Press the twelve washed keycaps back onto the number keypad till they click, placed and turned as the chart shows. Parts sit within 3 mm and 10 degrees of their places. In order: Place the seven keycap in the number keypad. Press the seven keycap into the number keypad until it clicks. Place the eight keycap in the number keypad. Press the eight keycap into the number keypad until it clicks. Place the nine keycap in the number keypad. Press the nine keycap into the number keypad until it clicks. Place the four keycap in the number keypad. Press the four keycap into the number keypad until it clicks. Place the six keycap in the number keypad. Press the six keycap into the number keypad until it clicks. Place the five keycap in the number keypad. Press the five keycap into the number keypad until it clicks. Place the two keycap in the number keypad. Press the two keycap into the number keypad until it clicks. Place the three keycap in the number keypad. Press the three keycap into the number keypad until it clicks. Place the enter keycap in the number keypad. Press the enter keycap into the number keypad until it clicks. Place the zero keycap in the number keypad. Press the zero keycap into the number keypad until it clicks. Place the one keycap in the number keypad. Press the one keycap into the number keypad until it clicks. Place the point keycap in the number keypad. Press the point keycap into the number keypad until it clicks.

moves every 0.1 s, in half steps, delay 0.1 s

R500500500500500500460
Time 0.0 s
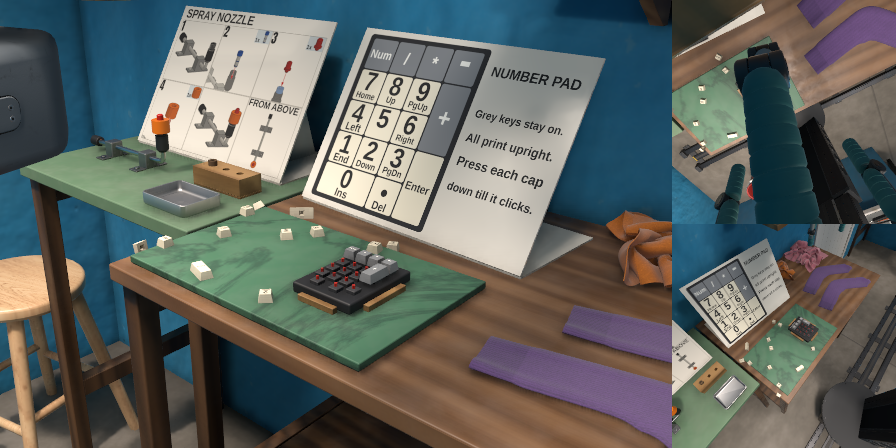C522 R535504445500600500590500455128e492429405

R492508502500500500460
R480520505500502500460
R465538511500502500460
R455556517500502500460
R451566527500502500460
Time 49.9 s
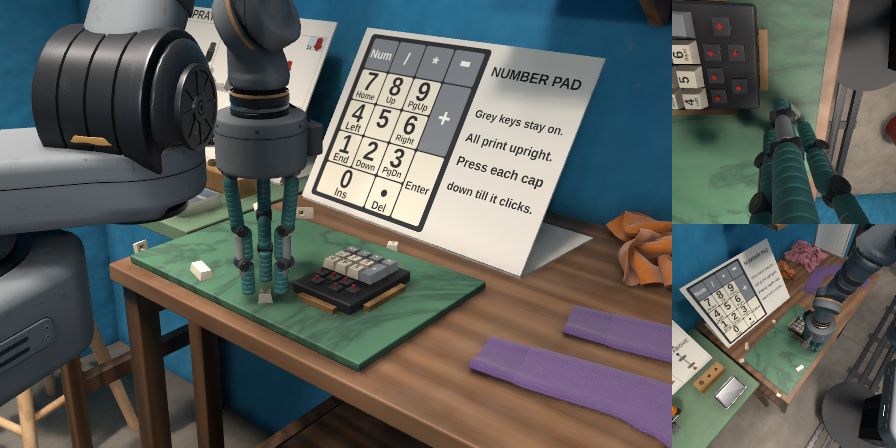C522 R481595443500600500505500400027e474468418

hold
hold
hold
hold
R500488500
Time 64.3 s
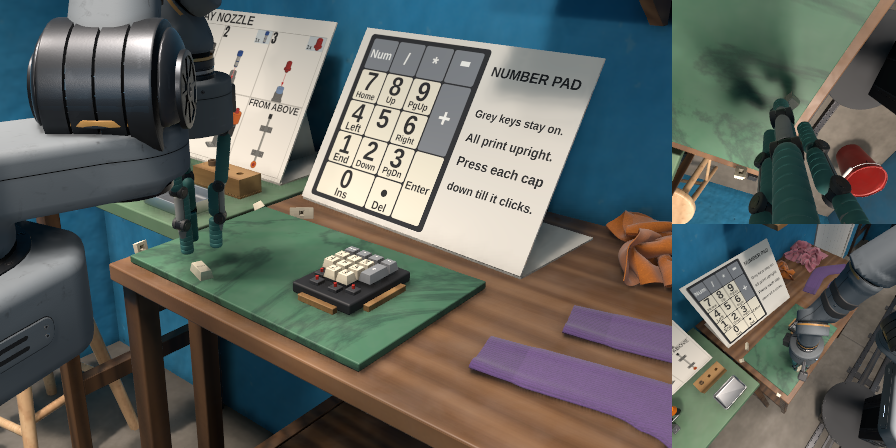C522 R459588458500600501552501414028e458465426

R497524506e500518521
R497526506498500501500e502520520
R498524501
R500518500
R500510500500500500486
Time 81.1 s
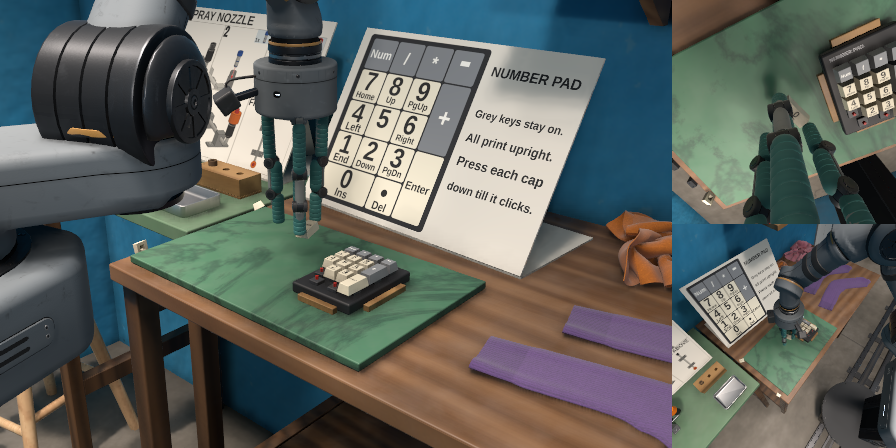C522 R489585467500600501596500471039e475472428

R512500426498404501500
R513500423498404501500
R511500428498410501500
R509500437498418501500
R507504452497438499500
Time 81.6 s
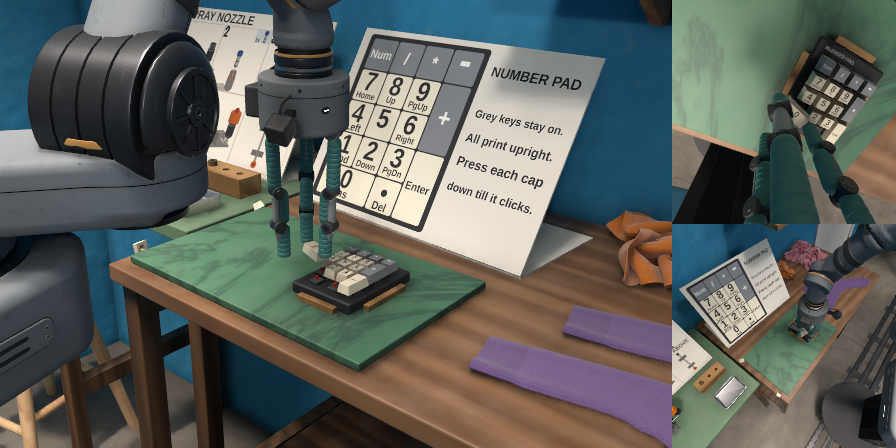C522 R493585447500600501583500555039e478467413

R504508467497460499500
R503508485498480501500
R502504496500494500500
R502500499
R500498500500500500500
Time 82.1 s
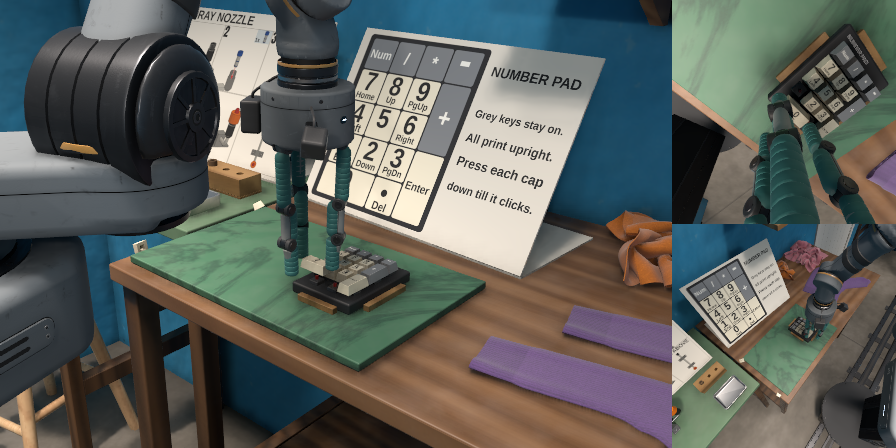C522 R494587441500600500566500575039e479466409

hold
R500500500
hold
R500504500
R500506500
R500508500
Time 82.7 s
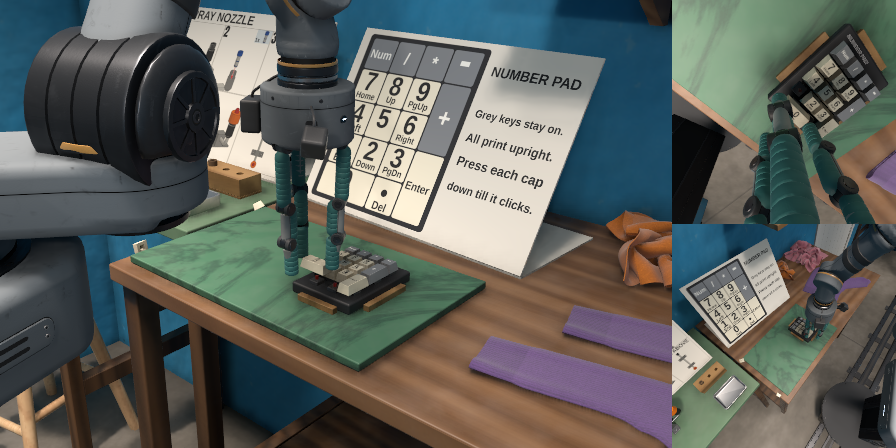C522 R494587441500600500566500575039e479466409

R500510500e504508502
R500510500e504508502
R500506500500500500510e503506501
hold
hold
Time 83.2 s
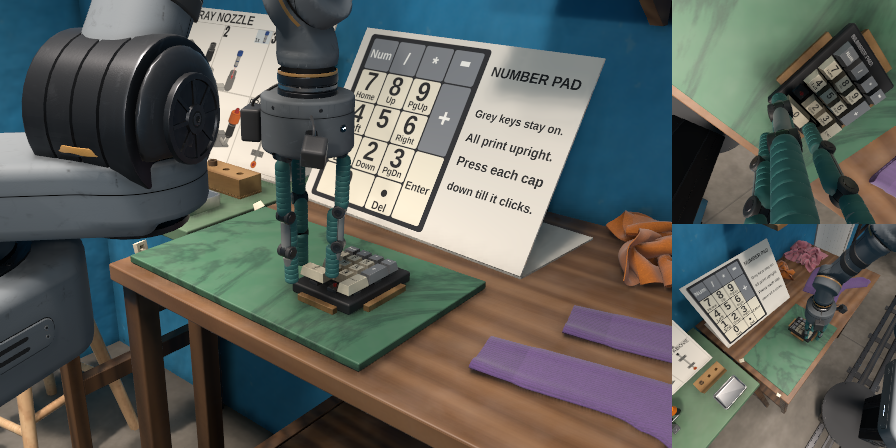C522 R494589441500600500566500575039e480468409

hold
hold
hold
R503498498
R508494493
R520494479496500498500
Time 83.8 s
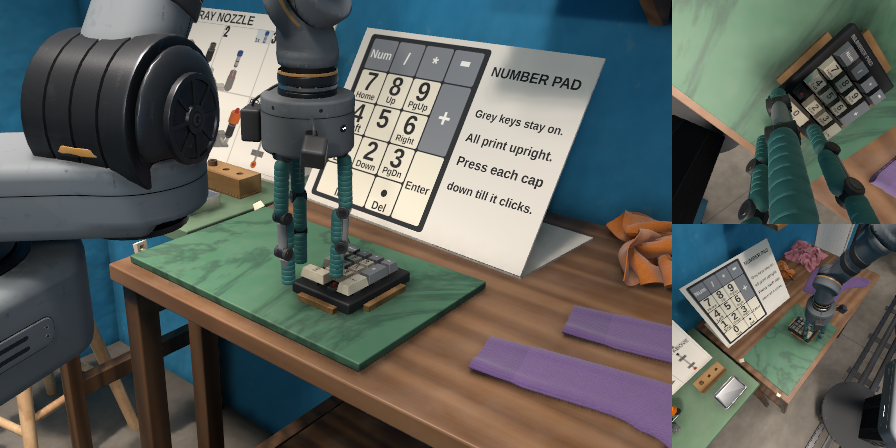C522 R494589441500600500566500575049e480468409

R530498468493500495500
R522504478494500497500
R508508493
R502510499
R500512500
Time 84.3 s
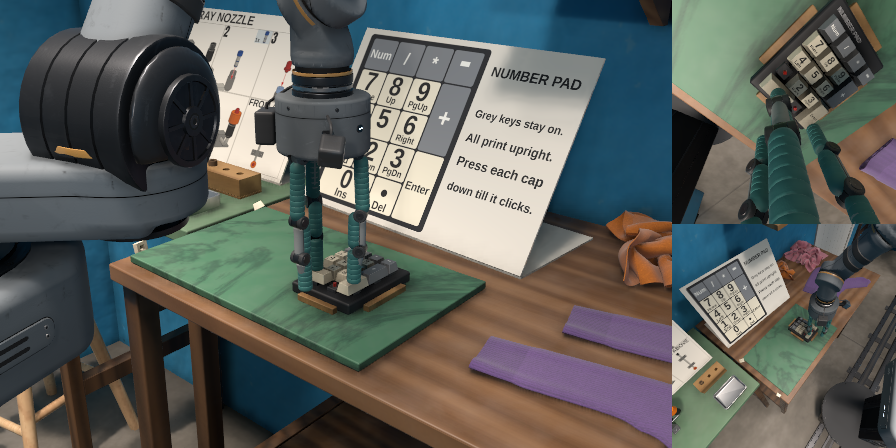C522 R498589436502600496566502575049e482468408

hold
hold
R502498499501500502500
R499488503506502503482
R485484511505510501500
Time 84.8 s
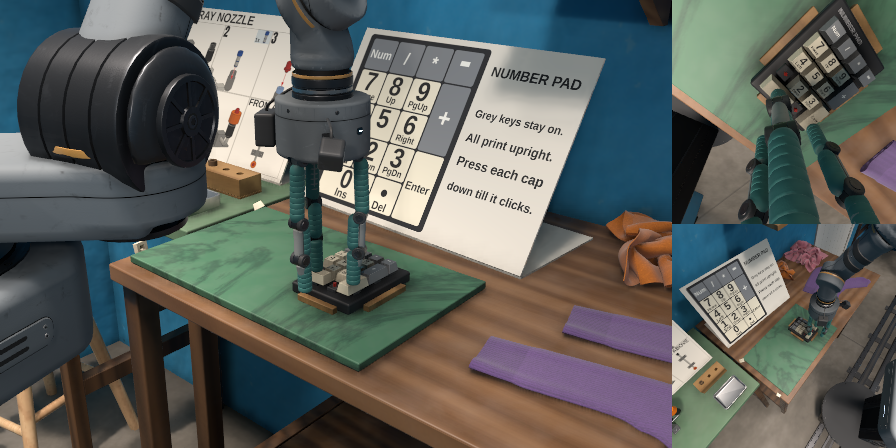C522 R499589436501600498566501575049e482468407

R466488522502520499500
R443496541500534500500
R425500553498546501500
R413500558498554501500
R408500561501556502500
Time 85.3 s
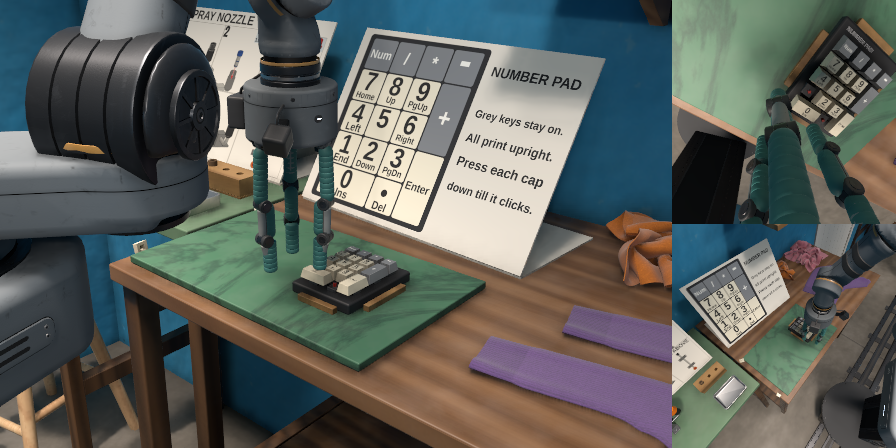C522 R487586444500600500583500556047e475466411

R406500562501558502500
R406500562501558502500
R407500563500558500500
R408500561500558500500
R411500561503558501500
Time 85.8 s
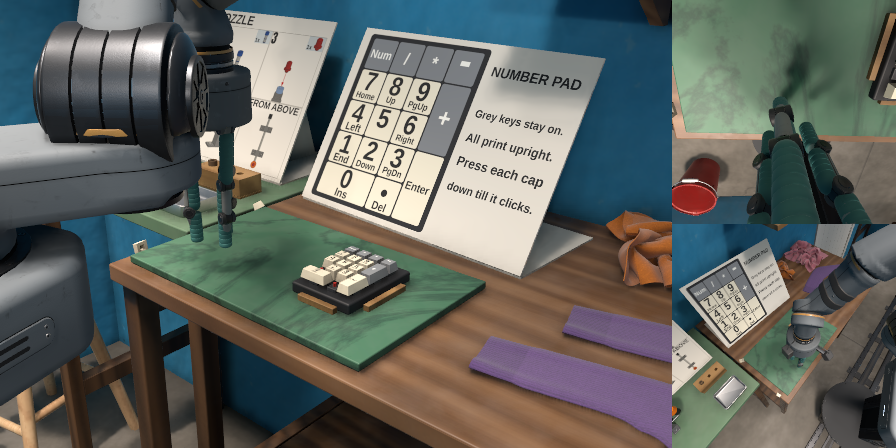C522 R462586461500600499600500505032e461467425

R409500562503558501500
R413500558501554502500
R422502553501548502500
R442516539501536502500e466524534
R462530527501524502500
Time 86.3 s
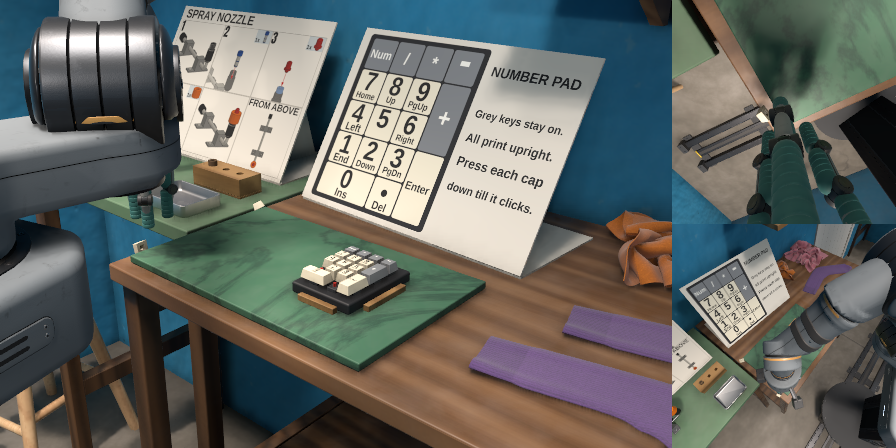C522 R438587477500600499589499455032e446471438

R484522512503512501500
hold
hold
hold
R499512503500502500500
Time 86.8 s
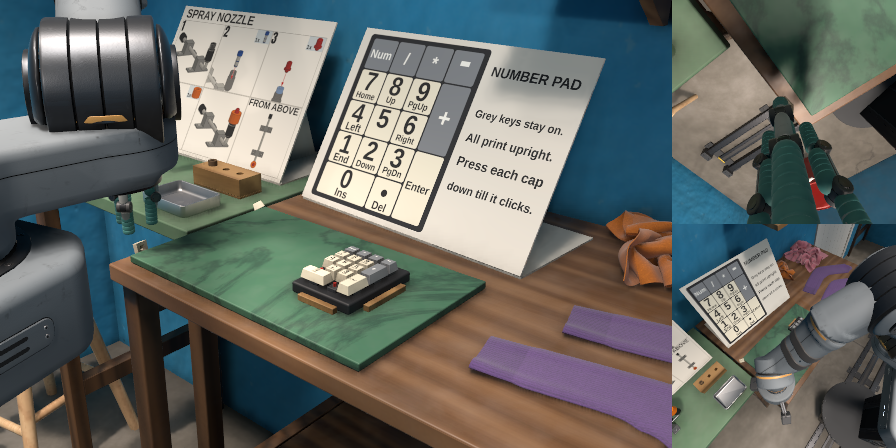C522 R433591481500600500584500445032e443474441

R496522505500504500500
R495528503
R498526501
R500520500
R500512500
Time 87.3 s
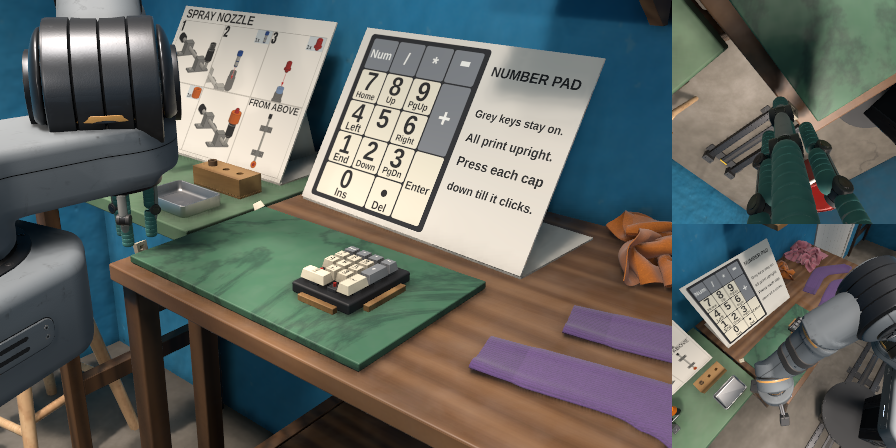C522 R432596481500600500583500444032e442477445

R500508500
R500506500500500500484
R500504500
R500504500
hold
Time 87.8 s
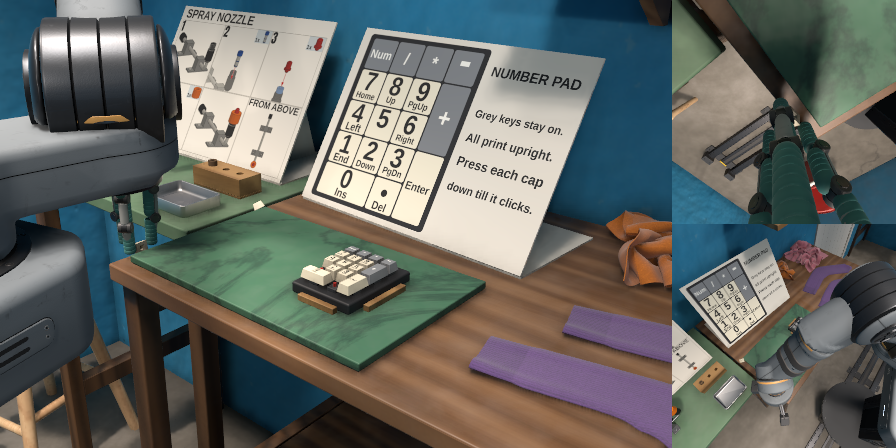C522 R432598481500600500583500444022e442479446

hold
hold
R500490500
R502476499498500501505
R512466493
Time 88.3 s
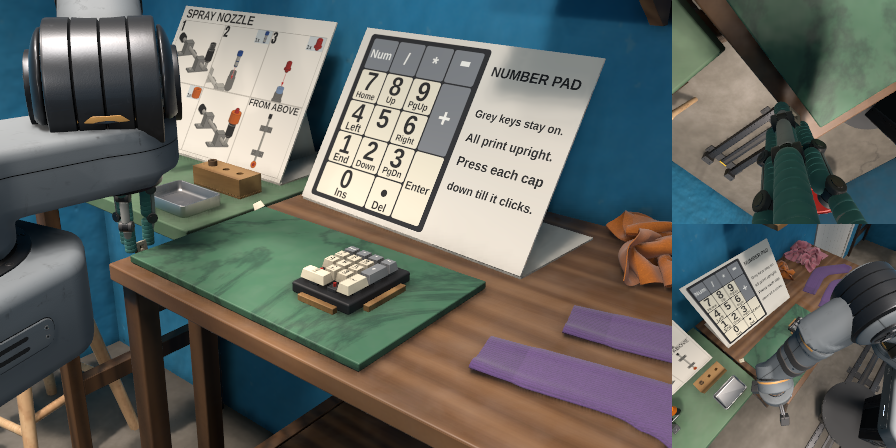C522 R432598481500600500583500444020e442478445

R527464487
R545478478
R555494475500500500500
R550504478
R534510483
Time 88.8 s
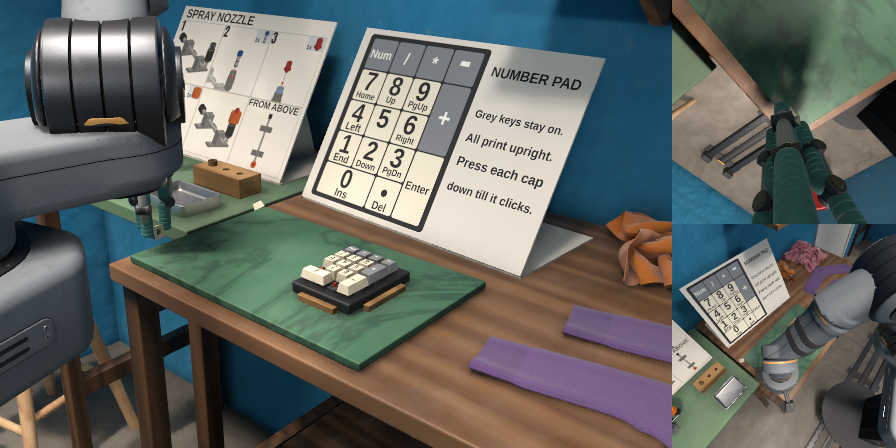C522 R441591477499600500583500444020e448473439

R517516490
R505518497
R500512500
hold
hold
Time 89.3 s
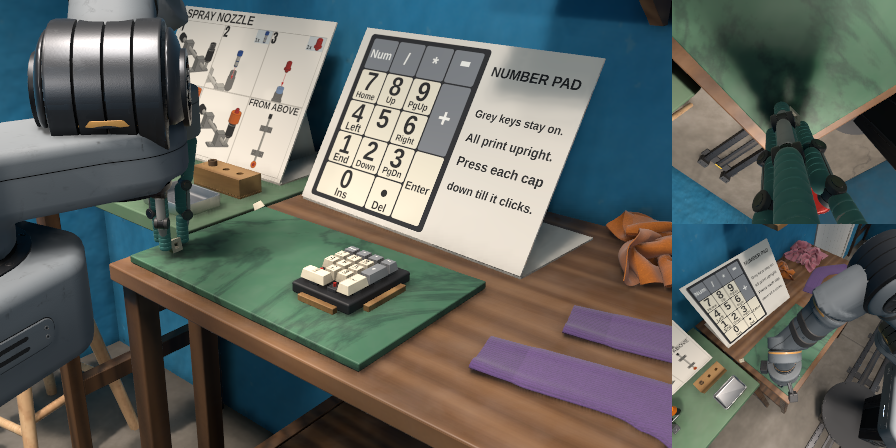C522 R446595475500600500583500444020e451474439

hold
R501502502
R501504502
R500504500
R500504500500500500511
hold
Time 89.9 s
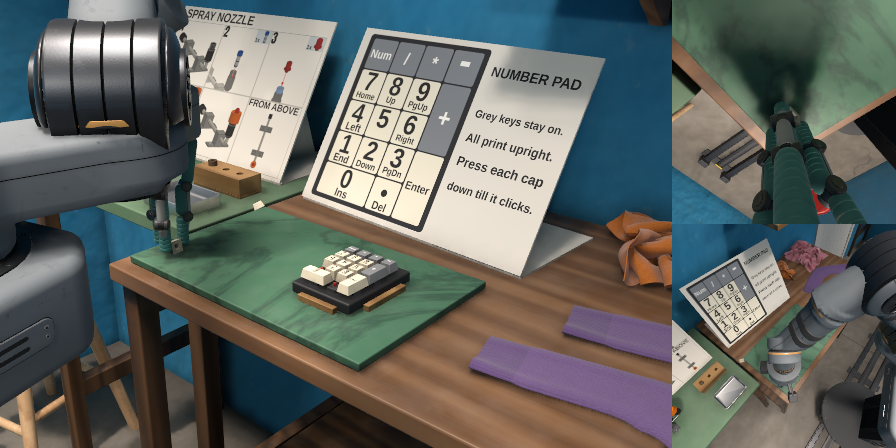C522 R446595475500600500583500444020e451475440

hold
hold
hold
hold
R506502494502502499500
